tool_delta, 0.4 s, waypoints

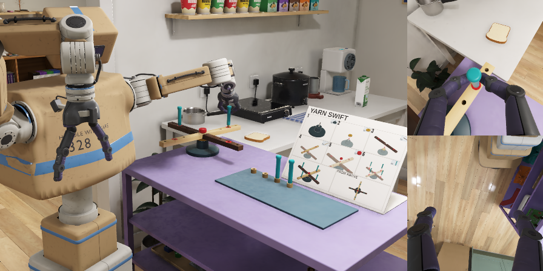R -257 379 979, 0 100 0, 55 0 83, 126, tips 0 -74 146, 0 74 147. L 125 543 2099, 10 74 67, 98 3 -18, 9, tips 0 12 145, 0 -13 146. Base. Camera 705, 0 30 95, 100 -1 0

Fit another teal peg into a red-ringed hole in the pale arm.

R500500500500500500500 L495501506499500501491t500478488i500535479 B500500500
